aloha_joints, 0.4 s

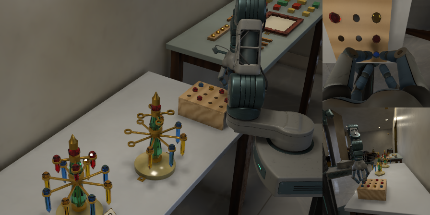R joints 18 78 23 108 0 49 75, 181 -424 136, 0 0 -100, -99 -17 0, 31, tips 0 -25 158, 25 0 157, 0 25 157, -24 0 157. Torso joints 579. Base. Camera 561 1346 1142, -4 -85 -53, -100 4 2
[0.307, 1.363, 0.403, 1.880, 0.001, 0.860, 1.301, 0.19, 0.000, -0.025, 0.158, 0.025, 0.000, 0.157, 0.000, 0.025, 0.157, -0.024, 0.000, 0.157, 0.579, 0.000, 0.000, 0.000]

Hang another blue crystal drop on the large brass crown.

[0.304, 1.367, 0.466, 1.904, 0.001, 0.771, 1.300, 0.14, 0.000, -0.020, 0.158, 0.021, 0.000, 0.157, 0.000, 0.021, 0.157, -0.020, 0.000, 0.157, 0.579, 0.000, 0.000, 0.000]
